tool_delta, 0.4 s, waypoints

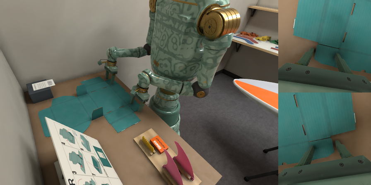R -173 627 914, -14 98 -16, -61 4 79, 70. L 30 626 648, -20 97 -9, -62 -6 78, 70. Base. Camera 1422, 5 62 78, 100 -8 0

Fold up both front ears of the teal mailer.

R500496504501500500500 L500503503499500500499 B500500500
